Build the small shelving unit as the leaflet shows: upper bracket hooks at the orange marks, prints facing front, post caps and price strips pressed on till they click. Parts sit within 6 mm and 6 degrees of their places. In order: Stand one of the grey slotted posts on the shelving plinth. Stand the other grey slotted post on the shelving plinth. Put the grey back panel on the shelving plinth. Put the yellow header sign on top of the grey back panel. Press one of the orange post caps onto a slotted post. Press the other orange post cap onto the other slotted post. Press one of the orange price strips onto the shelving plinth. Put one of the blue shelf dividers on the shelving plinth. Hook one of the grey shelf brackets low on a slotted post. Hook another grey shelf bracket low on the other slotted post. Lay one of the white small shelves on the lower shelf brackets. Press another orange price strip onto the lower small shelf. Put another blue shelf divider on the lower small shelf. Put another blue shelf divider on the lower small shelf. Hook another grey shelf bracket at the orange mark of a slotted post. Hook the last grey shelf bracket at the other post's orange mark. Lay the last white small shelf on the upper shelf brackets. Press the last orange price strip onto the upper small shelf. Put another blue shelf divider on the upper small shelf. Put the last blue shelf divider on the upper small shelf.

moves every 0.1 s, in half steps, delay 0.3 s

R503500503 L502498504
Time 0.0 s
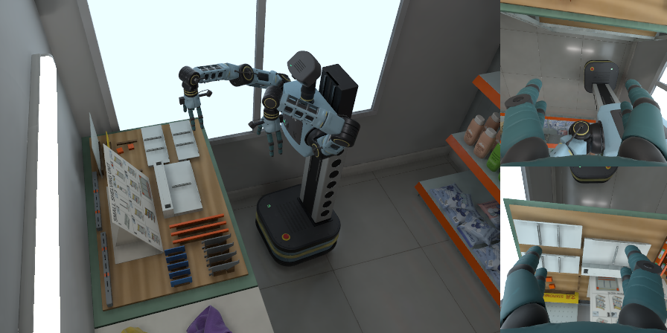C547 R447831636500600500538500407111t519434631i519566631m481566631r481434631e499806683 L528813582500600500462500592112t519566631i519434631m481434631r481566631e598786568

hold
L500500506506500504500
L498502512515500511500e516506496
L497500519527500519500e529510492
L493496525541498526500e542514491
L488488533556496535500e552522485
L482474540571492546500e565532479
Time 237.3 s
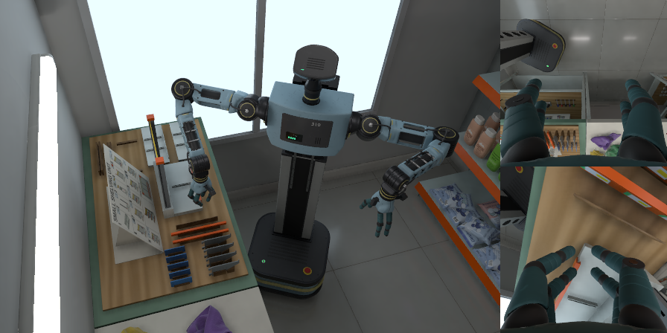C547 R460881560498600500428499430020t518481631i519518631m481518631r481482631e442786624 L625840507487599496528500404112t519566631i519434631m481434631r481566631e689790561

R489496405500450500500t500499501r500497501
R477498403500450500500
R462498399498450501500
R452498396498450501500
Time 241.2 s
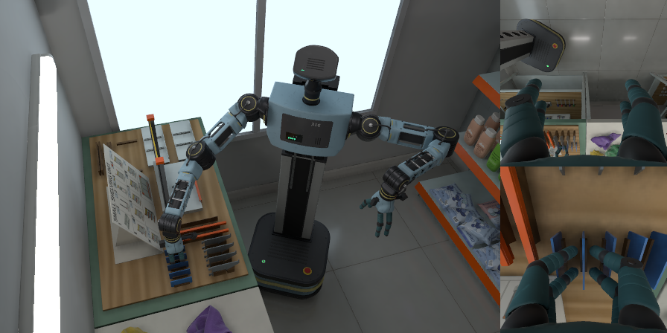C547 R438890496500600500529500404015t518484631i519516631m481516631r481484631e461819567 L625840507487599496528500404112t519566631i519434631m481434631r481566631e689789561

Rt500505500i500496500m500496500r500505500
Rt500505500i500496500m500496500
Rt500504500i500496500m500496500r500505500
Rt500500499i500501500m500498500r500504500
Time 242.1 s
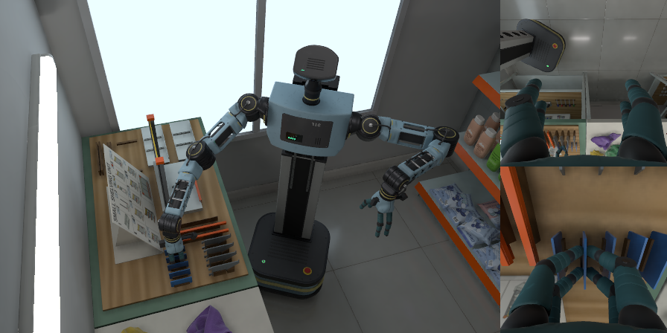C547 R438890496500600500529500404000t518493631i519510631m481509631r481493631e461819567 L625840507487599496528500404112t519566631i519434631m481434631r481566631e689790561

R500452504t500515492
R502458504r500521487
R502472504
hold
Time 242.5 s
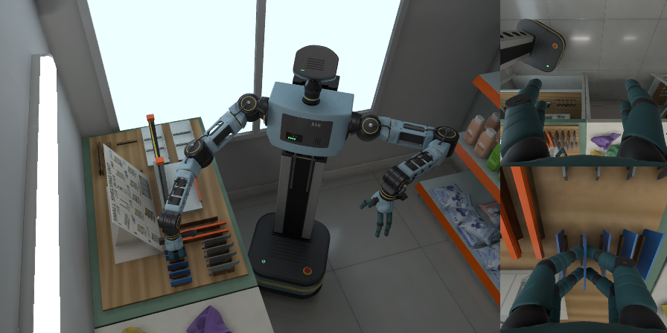C547 R438885496500600500529500404000t518495630i519508630m481508630r481495630e459818569 L625840507487599496528500404112t519566631i519434631m481434631r481566631e689790561

R501494502
hold
R501498502
hold
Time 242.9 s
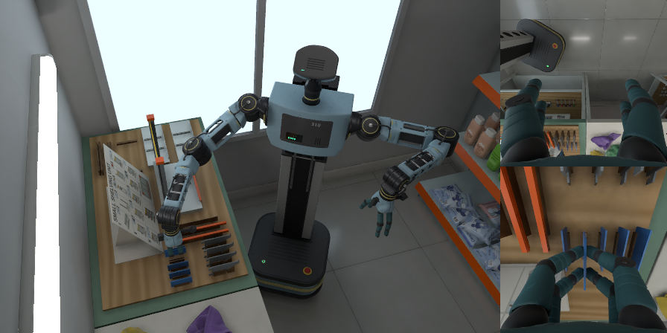C547 R438879496500600500529500404000t518495630i519508630m481508630r481495630e457816570 L625840507487599496528500404112t519566631i519434631m481434631r481566631e689790561

hold
R516482513499494498500
R534464525498484496500
R555448542497472497500e457490559
R573442561497462497500
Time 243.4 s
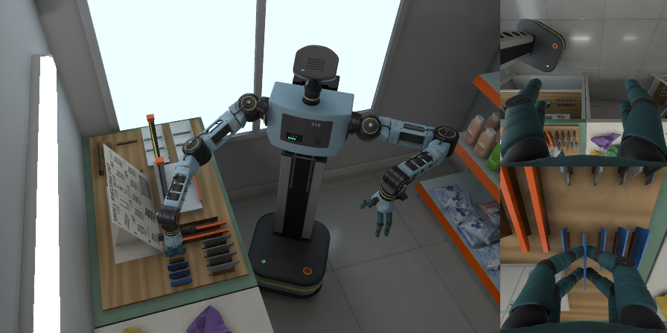C547 R438879496500600500529500404000t518495630i519508630m481508630r481495630e457816570 L625840507487599496528500404112t519566631i519434631m481434631r481566631e689790561

R584452576496454500500
R588470587496452500500
R585496590494452502500
R581518590495454504500
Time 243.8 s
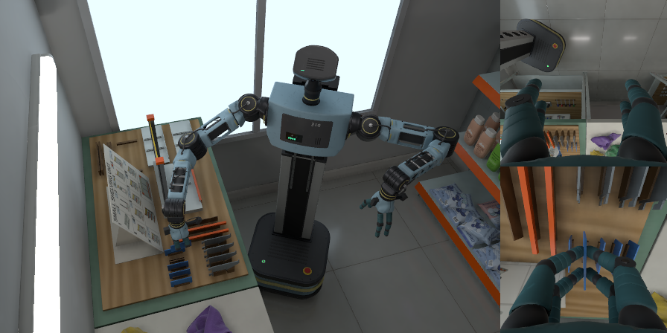C547 R445872501501600498541498409000t518495630i519508630m481508630r481495630e451815578 L625840507487599496528500404112t519566631i519434631m481434631r481566631e689789561

R569530577497460503500
R553532560499470503500
R533524538501482502500
hold
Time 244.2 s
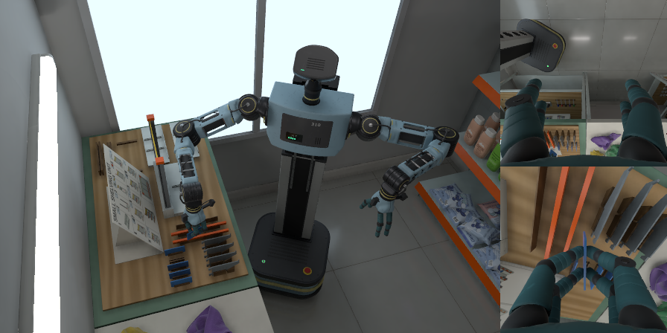C547 R459870514499600494563496423000t518495630i519508630m481508630r481495630e445813593 L625840507487599496528500404112t519566631i519434631m481434631r481566631e689790561

hold
hold
hold
B500500499
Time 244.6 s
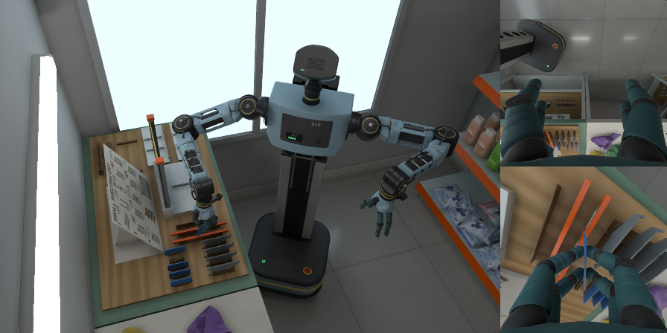C547 R465874522498600493573497432000t518495630i519508630m481508630r481495630e444813598 L625840507487599496528500404112t519566631i519434631m481434631r481566631e689790561

B500500492
B500500480
B500500466
B500500453
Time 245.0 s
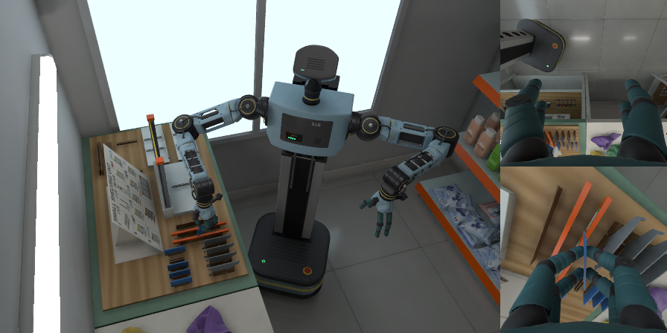C547 R465874522498600494573497432000t518495630i519508630m481508630r481495630e444813598 L625840507487599496528500404112t519566631i519434631m481434631r481566631e689790561

B499499442
B499499434
R500498504 B500500429
B500500428
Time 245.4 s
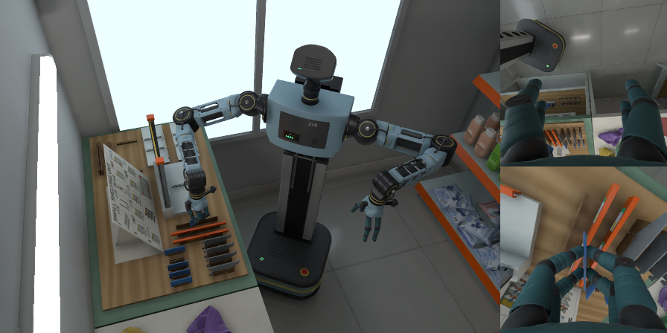C547 R455874535497600494565497424000t518495630i519508630m481508630r481495630e443813611 L612840501486599498516500401112t519566631i519434631m481434631r481566631e683790550

B499499430
B499499435
B500500442
B500500452
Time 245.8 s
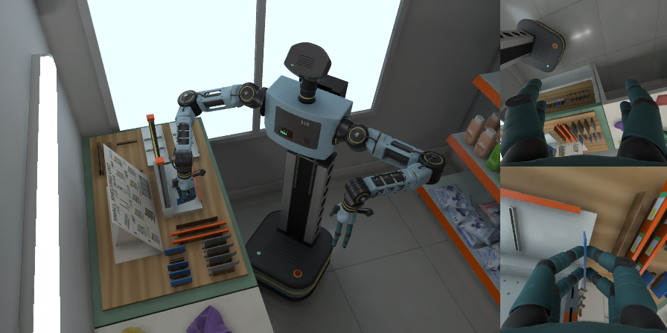C547 R441874562496600495547497412000t518495630i519508630m481508630r481495630e445813638 L587840495486599501494500400112t519566631i519434631m481434631r481566631e667790527

B500500465
B500500479
hold
hold
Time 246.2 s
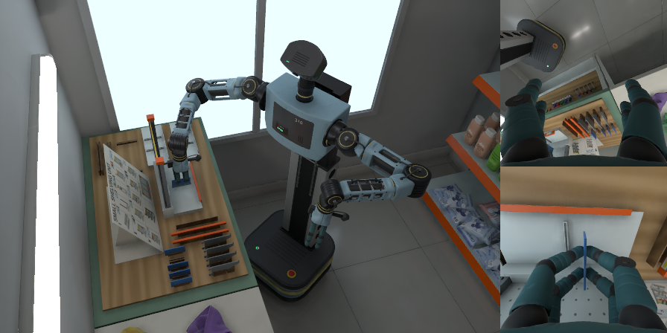C547 R434874584496600495531497405000t518495630i519508630m481508630r481495630e452813660 L567840495487599503478500402112t519566631i519434631m481434631r481566631e650790511

R503512507t500514493m500477486 B500500500
R501526513498498501500
R501536517
R499534518
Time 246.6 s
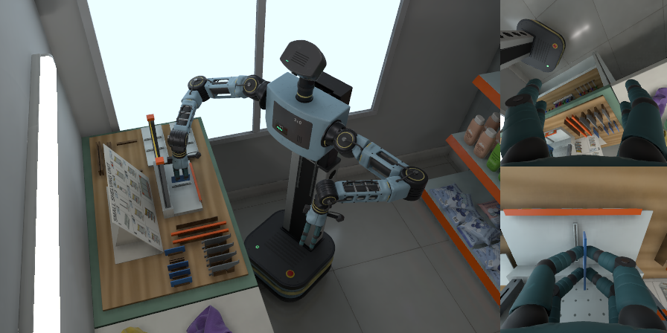C547 R434874588495600495529497404000t518495630i519508630m481508630r481495630e454813665 L564840494487599503476500403112t519566631i519434631m481434631r481566631e646790509

R499524513
hold
hold
hold
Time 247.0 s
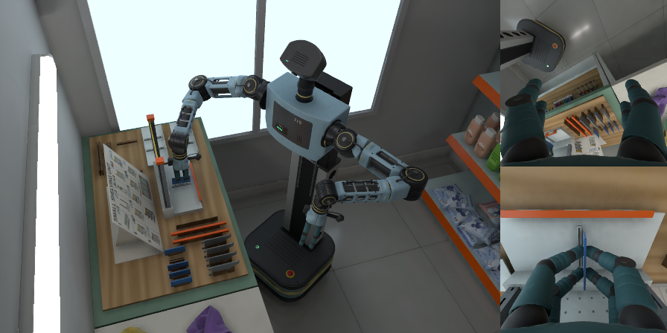C547 R434880590495600495530496405000t518495630i519508630m481508630r481495630e454813666 L564840494487599504475500403112t519566631i519434631m481434631r481566631e646790508

hold
R500502504
R499506507
R499508507
R499508507
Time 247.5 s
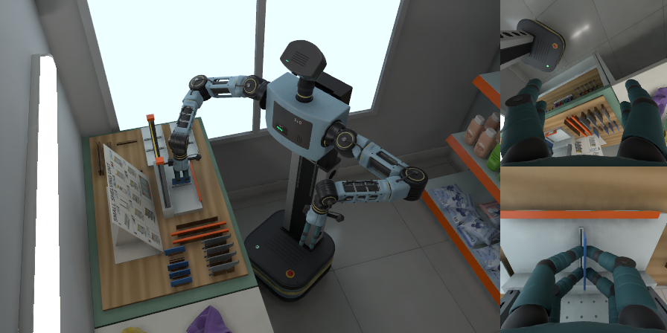C547 R434881590495600495530496405000t518495630i519508630m481508630r481495630e455813667 L564840494487599504476500403112t519566631i519434631m481434631r481566631e646790508

R500508504
R501508502
R501508502
R501506502
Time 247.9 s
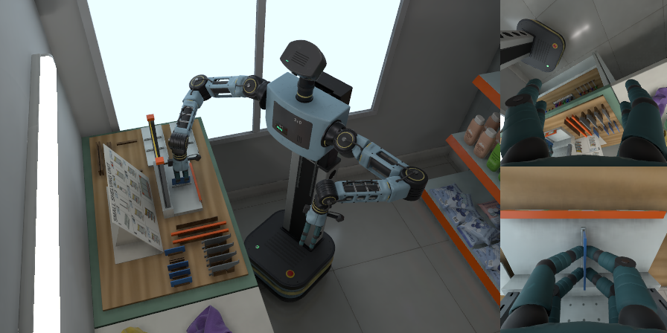C547 R433882591495600495530496405000t518495630i519508630m481508630r481495630e455813667 L564840494487599503476500403112t519566631i519434631m481434631r481566631e646790508

hold
hold
hold
R503504501
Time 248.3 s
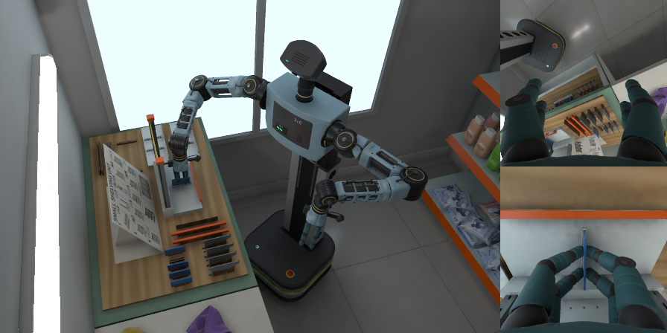C547 R433884591495600495530496405000t518495630i519508630m481508630r481495630e455814667 L564840494487599503476500403112t519566631i519434631m481434631r481566631e646790508

R503506501
R503510501501500497500
R500510500501500493500
R498510501502500490500
R498508501502500490500
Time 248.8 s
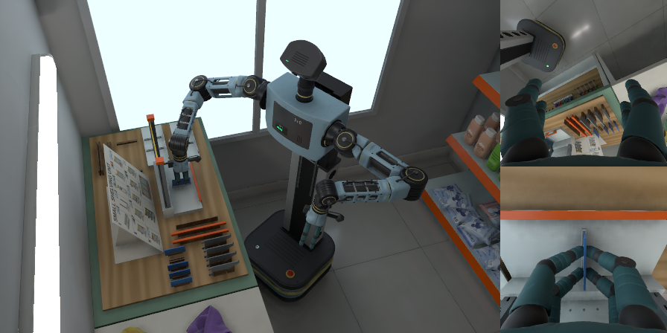C547 R433884591495600495530496405000t518495630i519508630m481508630r481495630e455814667 L564840494487599503476500403112t519566631i519434631m481434631r481566631e646790508

hold
hold
R501504502
hold
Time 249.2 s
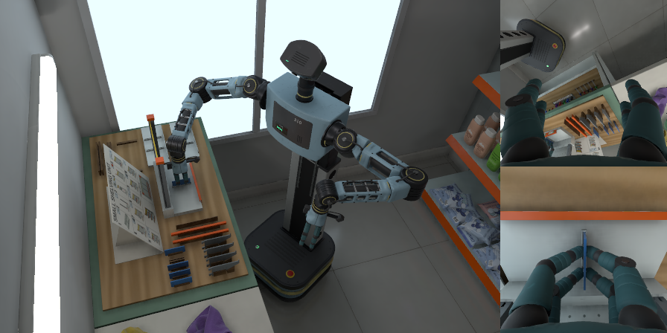C547 R433886591500600496530496405000t518495630i519508630m481508630r481495630e455815665 L564840494487599503476500403112t519566631i519434631m481434631r481566631e646790508

hold
Rt500510495i500481490m500482490r500517491
Rt500504498i500493497m500494497r500506497
Rt500499500i500501500m500501500r500499500
Rt500497500i500503500m500503500r500497500
Rt500495500i500505500m500505500r500495500
Rt500490500i500508500m500509500r500491500
Rm500507500
Rt500495500i500503500m500503500
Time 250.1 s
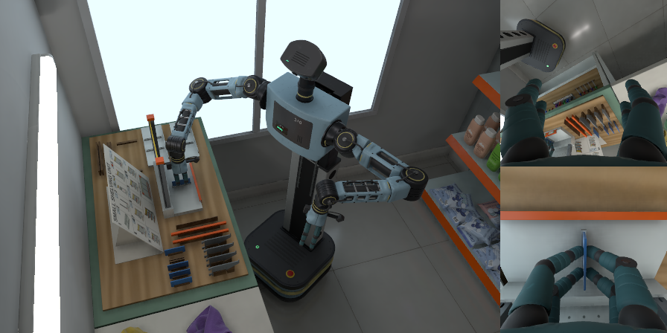C547 R433886591501600496530496405001t518493631i519510631m481510630r481493631e455815665 L564840494487599504476500403112t519566631i519434631m481434631r481566631e646790508

R501494502m500500501
R501476502
R499456503
R500444504
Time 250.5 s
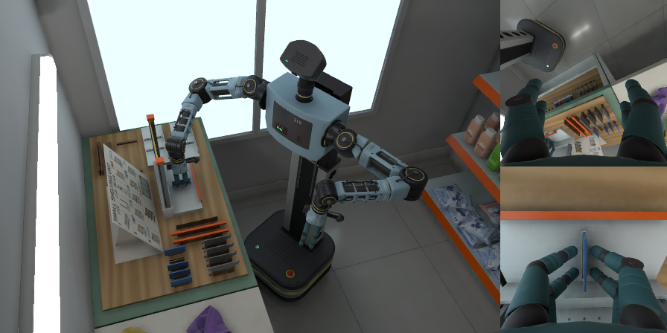C547 R433886591501600496530496405016t518484631i519517631m481517630r481485631e455815665 L564840494487599504475500403112t519566631i519434631m481434631r481566631e646790508

R502444504
R502458504502500499500
hold
hold
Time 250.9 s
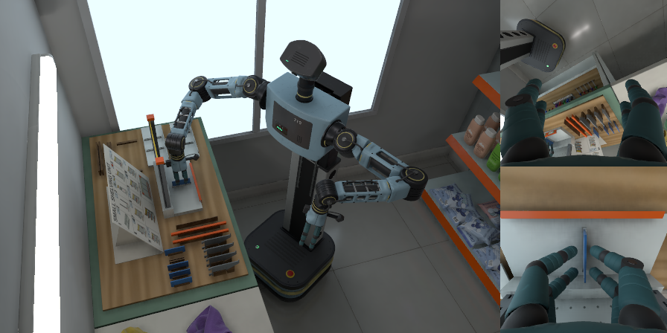C547 R433881591501600496530496405016t518484631i519516631m481516631r481484631e455813666 L564840494487599504476500403112t519566631i519434631m481434631r481566631e646790508

hold
hold
hold
R514494481
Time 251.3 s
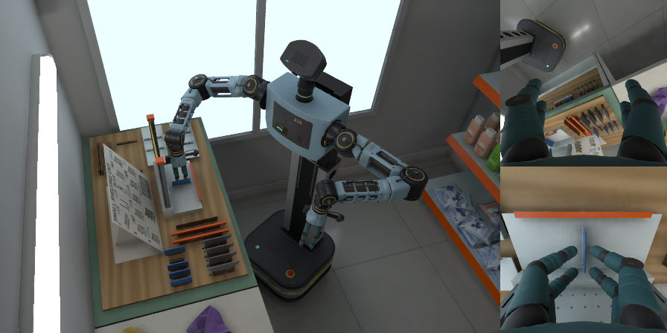C547 R433876592501600497530497405016t518484631i519516631m481516631r481484631e454812666 L564840494487599503475500403112t519566631i519434631m481434631r481566631e646790508

R527486456499500503500
R543478428500500504500
R556472405499502507500
R565470391499502507500
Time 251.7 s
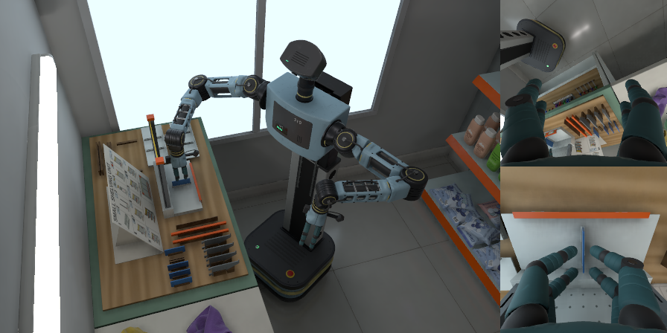C547 R434875590501600497530497405016t518484631i519516631m481516631r481484631e454812666 L564840495487599503476500403112t519566631i519434631m481434631r481566631e646790508

R571470384499502507500
R574474380499500507500
R574478380499500507500t500499500m500499499e506520378
R575484378497500508500t500503499i500495498m500493497r500505498e513514375
